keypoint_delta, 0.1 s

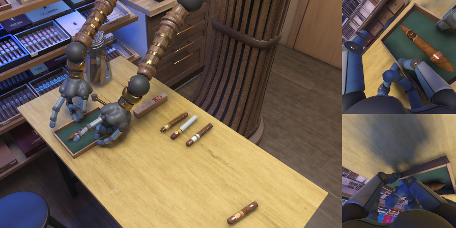R -410 928 900, -11 91 -40, 77 -18 -61, 1, tips 0 -8 179, -26 0 113, -1 12 180, -109 0 179. L -292 929 782, -61 73 -31, -60 -18 78, 2, tips 0 9 179, 110 0 179, 0 -13 180, 26 0 113. Camera 1703, 0 71 70, 100 0 0

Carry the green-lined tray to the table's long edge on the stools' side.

R501502499504498497497500503t500508496i500500500m500487493r500500500 L499501501503500497497498504t500502499m500503497r500500501
